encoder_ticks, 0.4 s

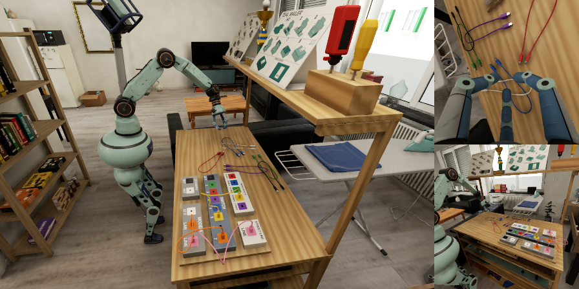R joints -7 36 93 -43 46 -85, 588 -47 1000, 21 -46 -86, -49 72 -50, 29, tips 0 -23 147, 19 11 147, -19 11 147. Torso joints 315. Base. Camera 354 -1261 1580, 14 86 -50, 99 -16 0
1965,2455,3102,1557,2574,1078,29,0,-23,147,19,11,147,-19,11,147,315,0,0,2048

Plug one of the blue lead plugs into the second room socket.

1948,2501,3076,1456,2597,847,29,0,-23,147,20,11,147,-20,12,147,315,0,0,2048
